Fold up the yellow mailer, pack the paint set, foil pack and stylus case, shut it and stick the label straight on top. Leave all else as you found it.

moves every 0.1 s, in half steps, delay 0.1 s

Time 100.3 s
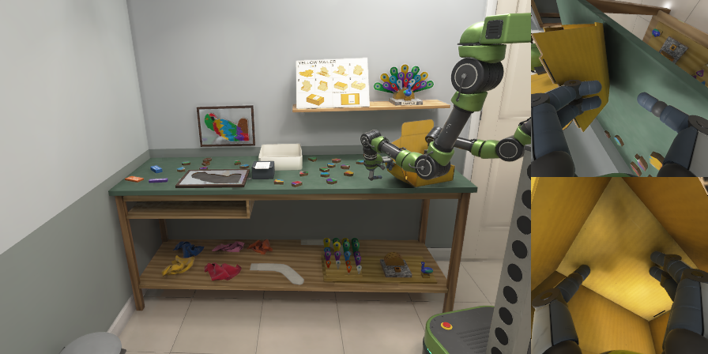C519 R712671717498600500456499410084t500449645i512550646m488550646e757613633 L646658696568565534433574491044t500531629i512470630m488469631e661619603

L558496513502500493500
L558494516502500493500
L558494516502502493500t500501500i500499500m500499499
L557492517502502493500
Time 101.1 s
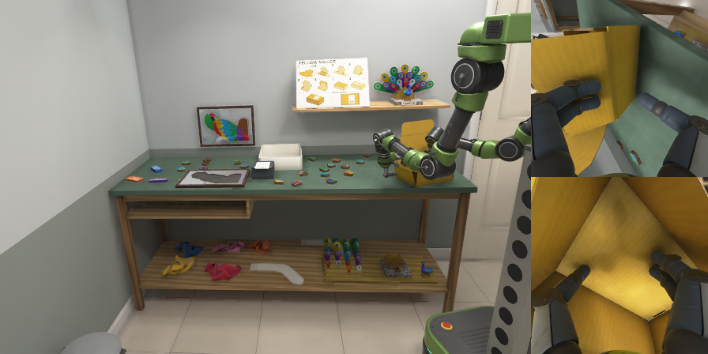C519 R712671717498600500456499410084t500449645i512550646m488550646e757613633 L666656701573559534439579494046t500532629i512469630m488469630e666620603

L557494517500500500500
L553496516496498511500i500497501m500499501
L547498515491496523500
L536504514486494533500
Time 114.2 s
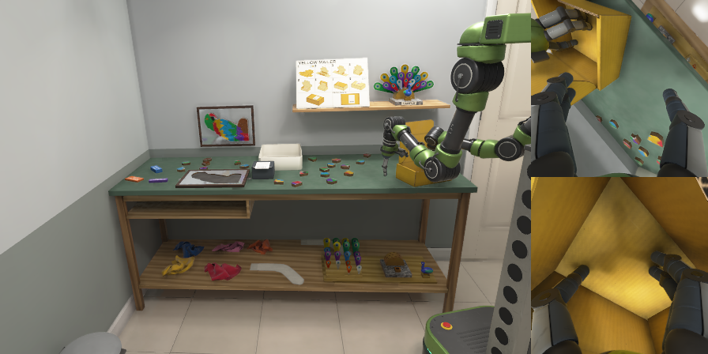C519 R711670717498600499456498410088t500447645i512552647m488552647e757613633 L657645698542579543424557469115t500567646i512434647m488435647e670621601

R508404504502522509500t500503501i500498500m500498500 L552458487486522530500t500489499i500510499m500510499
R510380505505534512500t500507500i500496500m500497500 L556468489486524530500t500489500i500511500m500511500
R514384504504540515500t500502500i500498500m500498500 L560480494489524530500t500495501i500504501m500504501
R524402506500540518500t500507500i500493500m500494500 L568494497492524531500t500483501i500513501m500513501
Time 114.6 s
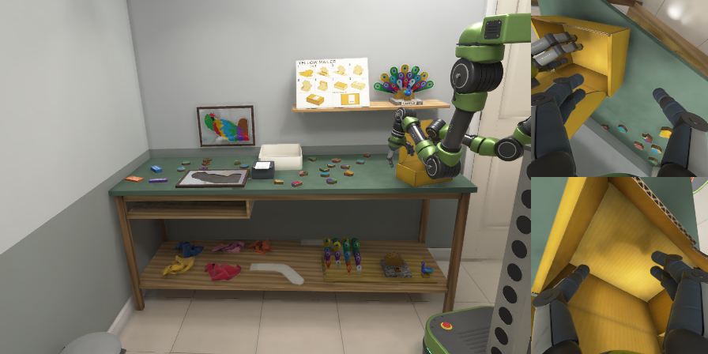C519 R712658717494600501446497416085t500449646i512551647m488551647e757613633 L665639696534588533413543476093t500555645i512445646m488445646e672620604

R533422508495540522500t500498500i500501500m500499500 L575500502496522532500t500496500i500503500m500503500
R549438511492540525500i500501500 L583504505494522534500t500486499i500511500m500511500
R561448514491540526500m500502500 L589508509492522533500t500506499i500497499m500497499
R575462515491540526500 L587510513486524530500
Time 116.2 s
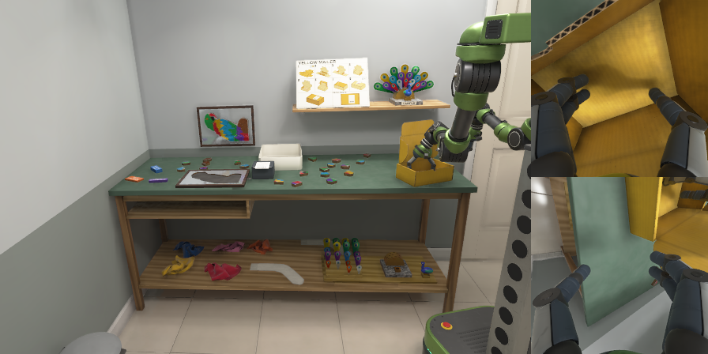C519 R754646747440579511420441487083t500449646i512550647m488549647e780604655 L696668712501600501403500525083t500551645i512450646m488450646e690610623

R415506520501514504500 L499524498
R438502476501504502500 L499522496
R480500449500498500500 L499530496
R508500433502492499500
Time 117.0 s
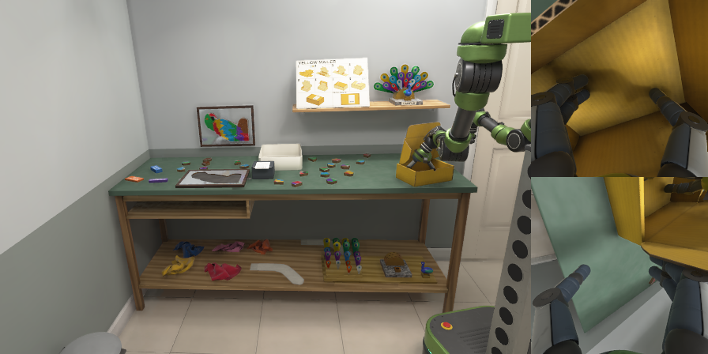C519 R745648739438578513421439489083t500449646i512549647m488549647e777610647 L696671713501600502403501525084t500551645i512450645m488450646e690609624

R439500460513486502500i500502500
R428500480517486501500i500503500 Lt500500501
R426500497518484503500 Li500501502m500499501
R431500511517486501500
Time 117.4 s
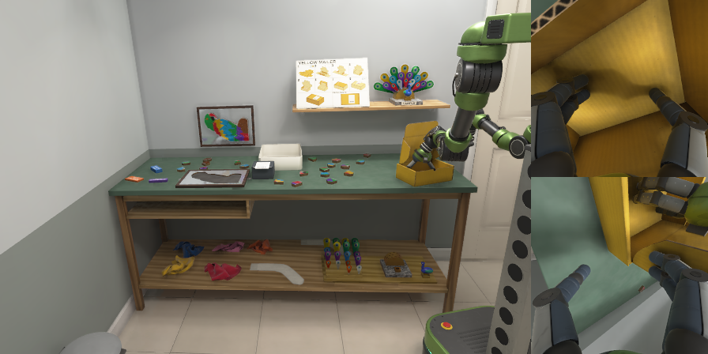C519 R736647732437576514423440478082t500449646i512548647m488549647e775614639 L696671713501600502403501525084t500551645i512450646m488450646e690609624

R434500524517488501500i500501500m500505500 Lt500500501
R442500534513490500500i500499500m500507500
R451500539510492499500m500507500
R463498539507494499500m500506500 Lt500500501
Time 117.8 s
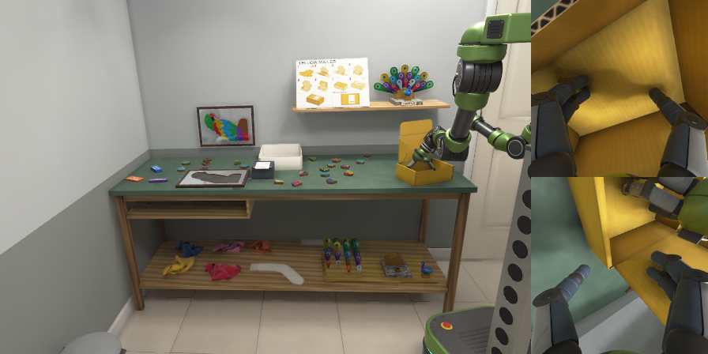C519 R724647735435574516426443465083t500449646i512551647m488548647e771613641 L696671713501600502403501525084t500551645i512450646m488450647e690609625

R471500537506496500500m500505500 Li500501502
R481498527504498499500
R492500512m500503499
R504500489500502500500
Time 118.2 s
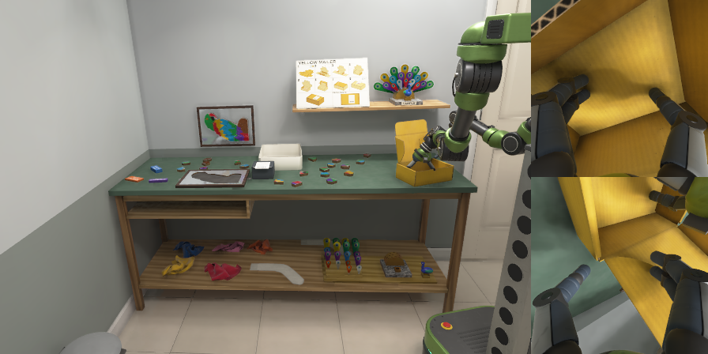C519 R720647740434574517427444462084t500449646i512550647m488551647e769610644 L696670713501600502403501525084t500551646i512450646m488451647e690609625

R517500470497504500500m500501500 Lm500498501
R529502457493506501500 Lm500498500
R539502456492508499500m500499500 Lt500504501i500496502m500493500
R546502464489510499500m500497500 L498524491t500505501i500495502
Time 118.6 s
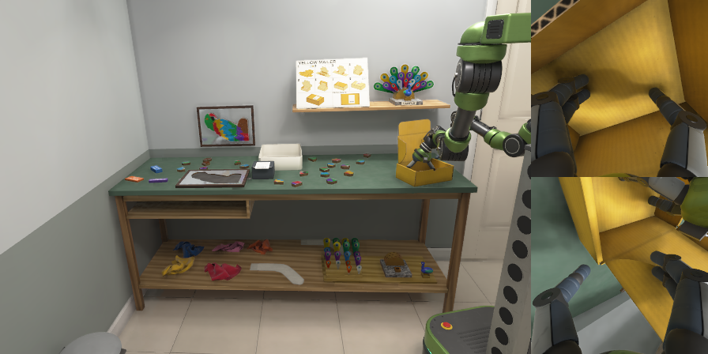C519 R722647737435574517426443463086t500449646i512550647m488554646e771613640 L696670713501600502403501525084t500551646i512450647m488450647e690609625

R552502474486510499500m500497500 L499514493t500506500m500493499
R555502485483510499500m500497500 L498504491t500506500i500493501m500499500
R557502493483512499500 L498490491501500502500t500502499i500496500m500503500
R557500502485512497500m500498501 L501454486504498502500t500496499i500502499
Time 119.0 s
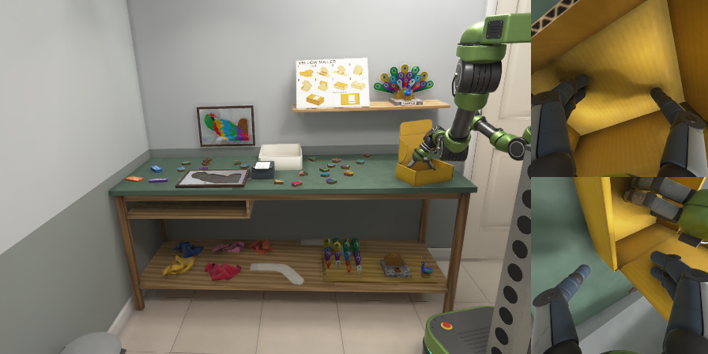C519 R731648732436575515424441472084t500449646i512550647m488551646e774615637 L696670713502600501403501525091t500555646i512450648m488444647e690609624

R559496505486510499500 L504412481508496501500t500481500i500515499m500514501
R566492486492506499500 L505384478510496499500t500468497i500525498m500523500
R570492465m500500499 L503384476509496498500t500502499i500498499m500501499
R553494463m500501500 L501420483t500509499i500493499m500496499
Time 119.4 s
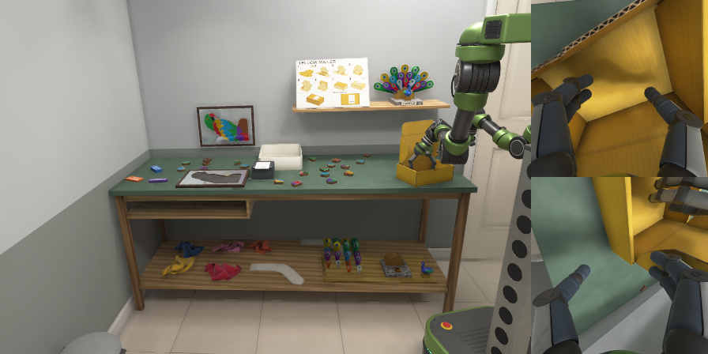C519 R743647731437577512422440482083t500449646i512550647m488549647e779615637 L697656710502600506403500523054t500533645i512464647m488460647e690612620

Rm500501500 L499458490502498499500t500518500i500486500m500489499
Lt500508500
hold
hold
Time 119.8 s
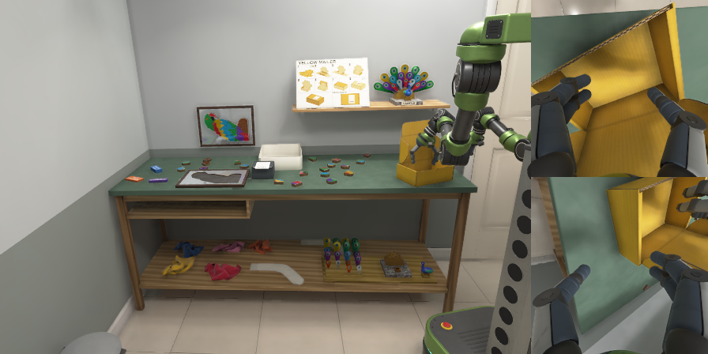C519 R748647728437577512422440482084t500449646i512550647m488550647e780616635 L697648709502600507402501522082t500550645i512451647m488451646e690612620

hold
hold
hold
R500498494 L499500496
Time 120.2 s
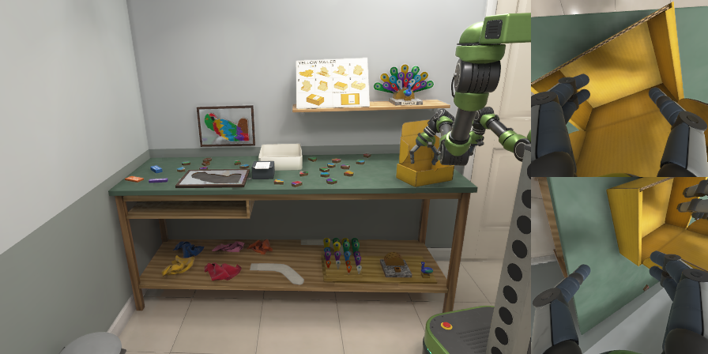C519 R748647728437577512422440482084t500449646i512550647m488550647e780616635 L697648709502600507402501522083t500551645i512451647m488450646e690612620

L499500496
hold
hold
hold
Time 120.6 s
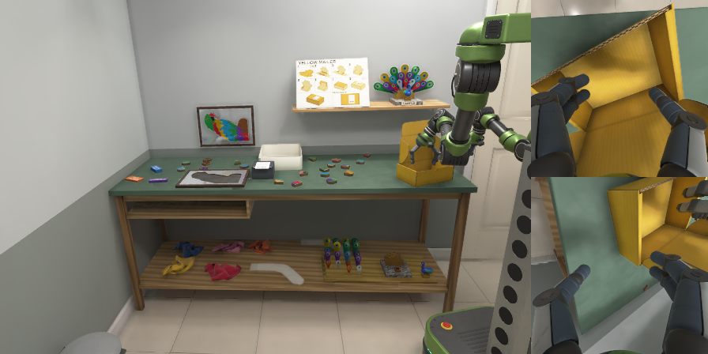C519 R748646727437577512422440482084t500449646i512550647m488550647e780617635 L697648708502600507402501522083t500551645i512451647m488450646e690612620

Rt500497500i500503500m500503500
Rt500489501i500510501m500510501
Rt500482501i500518501m500515501
Rt500483500i500520499m500516500
Rt500486499i500514499m500515499
Rm500509499
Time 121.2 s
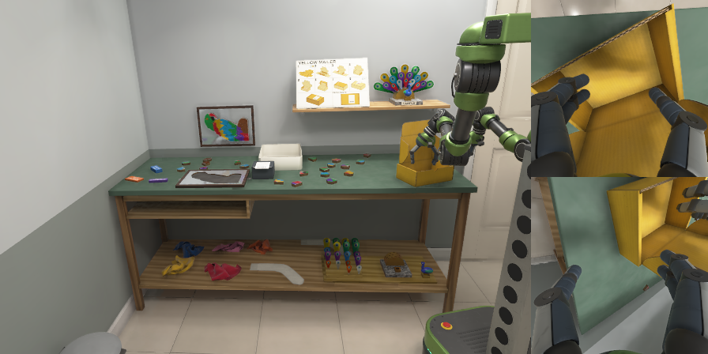C519 R748646727437577512422440482116t500433647i512567648m488565648e780617635 L697648708502600507402501522083t500551645i512451647m488450646e690612619

hold
hold
R522486471502512493500t500503500i500497500m500497500 L510488468513496502500t500497500i500503500m500504500
R549474443507522486500t500512500i500488500m500488500 L518476435524492503500t500495500i500505500m500506500
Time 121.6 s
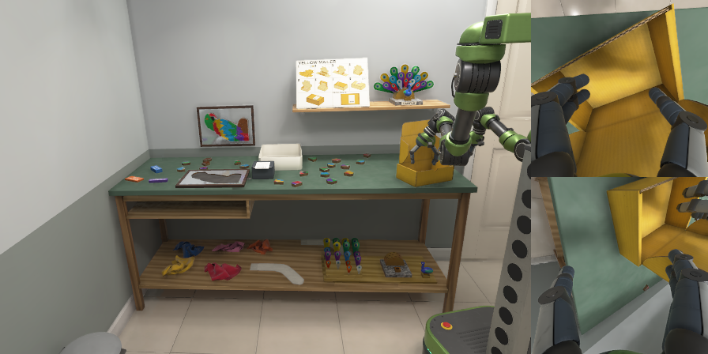C519 R749646727438578513421441483126t500426646i512573647m488573647e780617634 L697648708502600508402500521083t500551645i512451647m488451646e690613618

R571468414509532482500 L511470402532488504500t500495500
R582468399509536479500t500510499i500489499m500490499 L492468386532484504500t500496500
R587476392509536479500t500510499i500490499m500490499 L469472382528484502500t500487499i500510500m500510500
R590484392506534479500t500511500i500489500m500489500 L451476390521486500500t500495500i500504500m500504500
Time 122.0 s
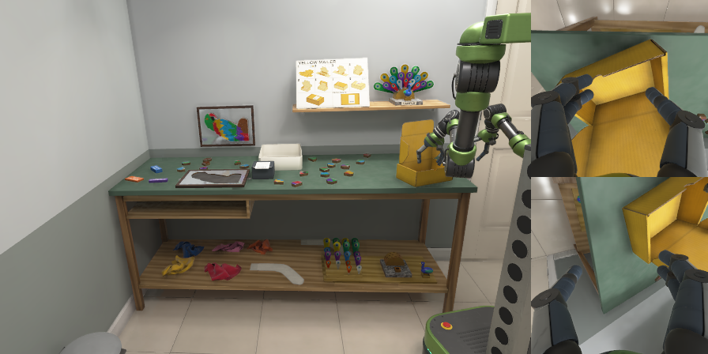C519 R761641713450582527414449495105t500438646i512560647m488560647e782621621 L698643693498597525401495514073t500545645i512455647m488456646e687620603

R590490392504532481500t500512500i500488500m500488500 L435480398517488501500t500502500i500499500m500499500
R588494391504532481500t500512500i500487500m500487500 L425480406514488501500
R587498389504532481500t500511500i500488500m500488500 L419482411511490501500
R584502389503532479500t500504500i500496500m500496500 L416484416510490502500m500498500
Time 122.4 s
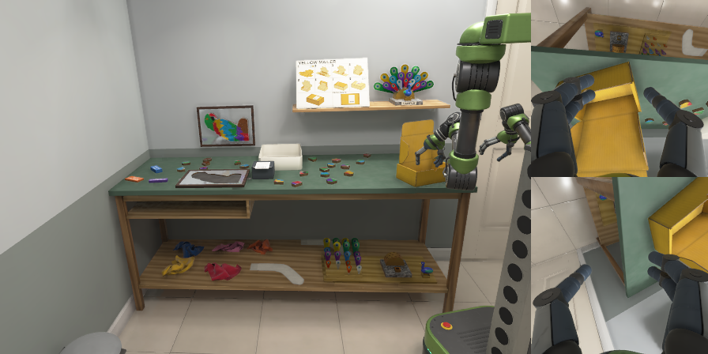C519 R779640693468586540409461513072t500454646i512544646m488544646e785625596 L685639674496593536400493505071t500545645i512456647m488457646e678625579

R580506393505534478500t500516498i500488499m500488499 L414486423508490501500
R574512398503536476500t500502500i500498500m500498500 L413488432508490501500
R560516413503538476500t500514498i500488499m500488499 L420494442506490500500
R547518431502536477500t500496501i500503501m500503501 L430498452503490500500
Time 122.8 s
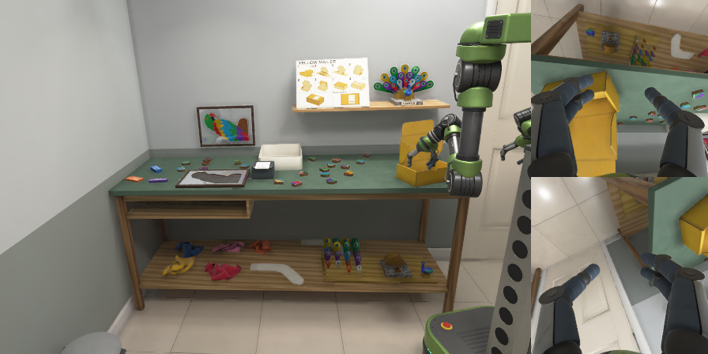C519 R791641677486588546409471529058t500462645i512537646m488537646e785623581 L672637662494591540400493500072t500545645i512456647m488456646e674624566

R528512458501526483500 L453500469
Rt500493501
R503502495i500503500 L493500495
R502502499
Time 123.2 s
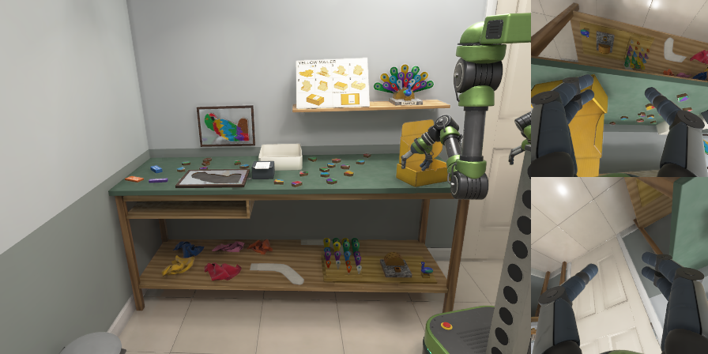C519 R796643670501588548412478542063t500460646i512539647m488540647e787621571 L664637657492591541400493496072t500545645i512456647m488456646e674623558

hold
hold
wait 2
B502503502
B504509506
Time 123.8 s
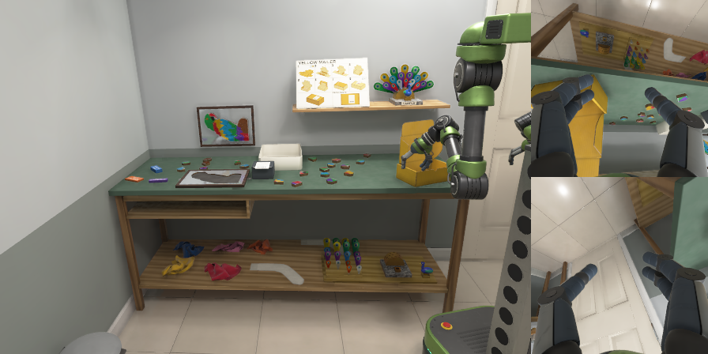C519 R796643670501588548412479542063t500459646i512540647m488540647e787621571 L664637657492591540400493496072t500545645i512456647m488456646e674623558

B508515510
B511521513
B514528517
B516534521
